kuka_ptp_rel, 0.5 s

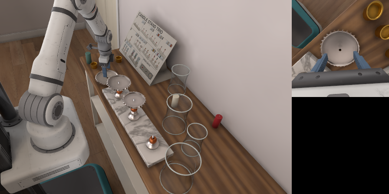R joints -48 42 105 0 34 81, 413 397 64, 0 0 -100, 54 84 0, 73. Torso joints 480. Base. Camera 117 -595 865, 36 62 -70, 89 -45 6

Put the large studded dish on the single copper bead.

PTP_REL {A1 0.01, A2 1.69, A3 -0.08, A4 0.01, A5 -1.54, A6 -0.02}
GRIP(89.2)
